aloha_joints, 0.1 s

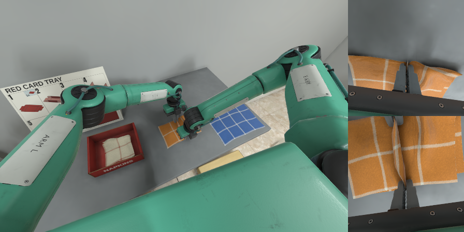R joints 87 45 -126 124 -127 59 -97, 441 -201 875, 17 3 -99, 16 -99 -1, 4. L joints 81 -15 -115 53 -73 69 73, 558 -185 875, -18 -3 -98, 15 -99 0, 3. Torso joints 737. Base. Head -19 53. Camera 125 -26 1520, 57 -20 -80, -32 -95 0
[1.411, -0.257, -2.011, 0.924, -1.267, 1.203, 1.273, 0.02, 1.521, 0.789, -2.198, 2.161, -2.211, 1.022, -1.697, 0.04, 0.737, 0.000, 0.000, 0.000, -0.330, 0.918]

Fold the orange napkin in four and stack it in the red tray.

[1.410, -0.257, -2.011, 0.921, -1.267, 1.205, 1.271, 0.04, 1.519, 0.789, -2.199, 2.160, -2.211, 1.021, -1.698, 0.03, 0.736, 0.000, 0.000, 0.000, -0.333, 0.919]
